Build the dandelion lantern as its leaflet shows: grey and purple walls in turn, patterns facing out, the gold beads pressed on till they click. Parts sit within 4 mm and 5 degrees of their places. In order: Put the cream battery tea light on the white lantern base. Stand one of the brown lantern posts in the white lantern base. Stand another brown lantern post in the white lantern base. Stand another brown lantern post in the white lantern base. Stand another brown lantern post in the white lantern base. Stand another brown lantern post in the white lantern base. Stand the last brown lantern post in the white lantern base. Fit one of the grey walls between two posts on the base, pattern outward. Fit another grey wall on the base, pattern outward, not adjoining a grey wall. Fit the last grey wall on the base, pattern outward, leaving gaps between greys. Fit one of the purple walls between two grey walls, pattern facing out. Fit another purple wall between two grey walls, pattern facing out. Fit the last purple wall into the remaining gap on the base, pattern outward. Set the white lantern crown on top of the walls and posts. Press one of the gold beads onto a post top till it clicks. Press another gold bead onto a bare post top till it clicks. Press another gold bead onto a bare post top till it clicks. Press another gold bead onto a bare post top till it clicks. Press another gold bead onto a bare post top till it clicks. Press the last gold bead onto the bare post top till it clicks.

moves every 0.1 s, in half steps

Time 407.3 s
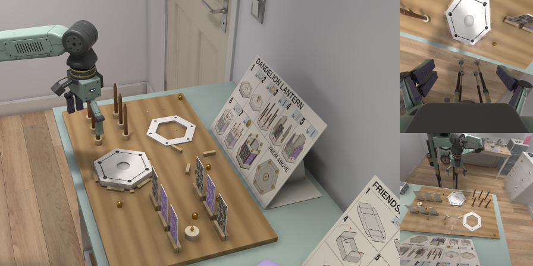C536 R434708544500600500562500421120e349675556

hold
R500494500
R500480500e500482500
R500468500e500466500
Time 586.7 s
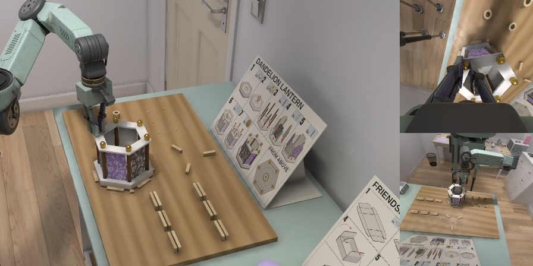C536 R437723560500600500575500566013e385674633

hold
hold
hold
hold
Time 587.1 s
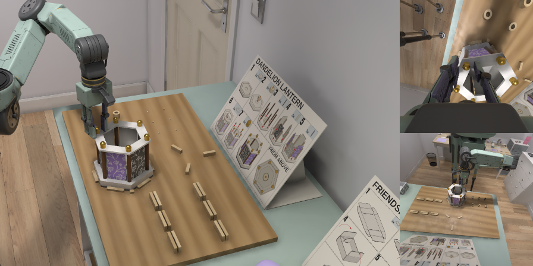C536 R437724560500600500575500566037e385674633

hold
hold
hold
R500494500
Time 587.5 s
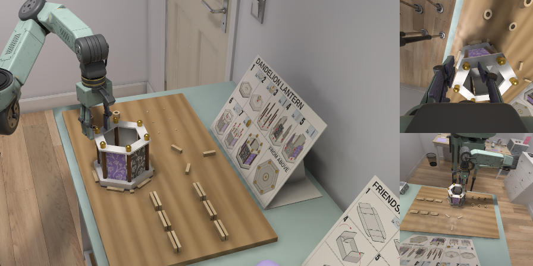C536 R437723560500600500575500566051e385674633

R500470500
R500440498
R497416494
R492402485
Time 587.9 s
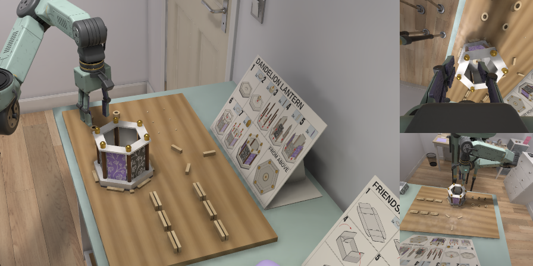C536 R437712559500600500575500566051e385669631

R487400474
R484408466
R482436466e525472477
R484462468e538494487
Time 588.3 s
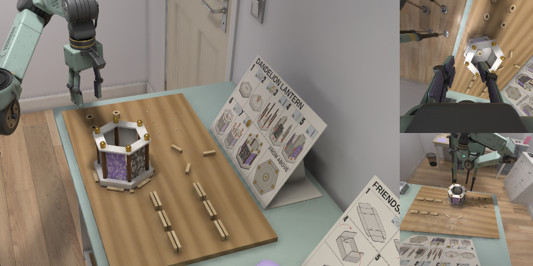C536 R433692552501600500575499566051e387660625

R492484481e529504494
Re510502497
hold
hold
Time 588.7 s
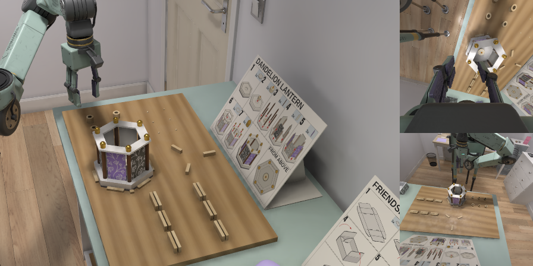C536 R433691550500600500575500566051e391661624

hold
hold
hold
hold
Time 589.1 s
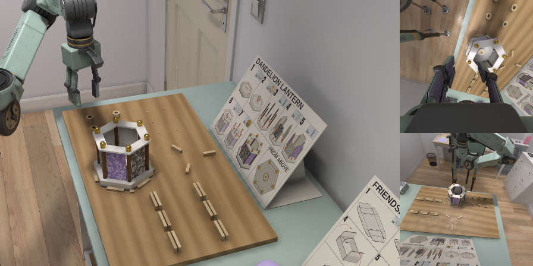C536 R433691550500600500575500566051e391661624

hold
hold
hold
hold
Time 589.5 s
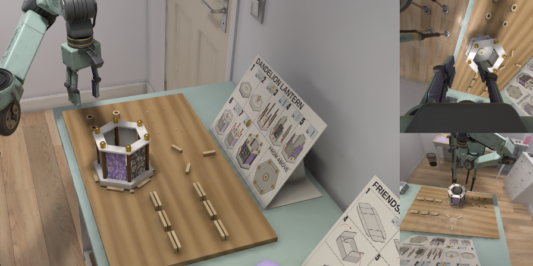C536 R433691550500600500575500566051e391661624

done
